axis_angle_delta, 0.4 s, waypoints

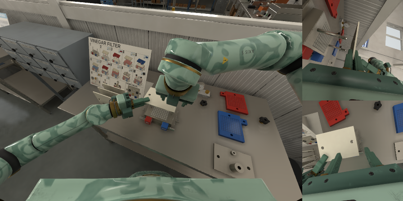R 378 -85 210, 32 -13 -94, -37 -93 0, 66. L 421 19 153, 38 -92 -7, 8 -4 100, 4. Base. Head 0 52. Camera 144 0 511, 61 0 -79, 0 -100 0

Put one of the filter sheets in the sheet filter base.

right position: 0.0 0.0 0.0
left position: 0.2 -0.3 -0.8; rotation: -0.16 -0.92 0.36 1.8; gripper: 0.0
base: 0.0 0.0 0.0
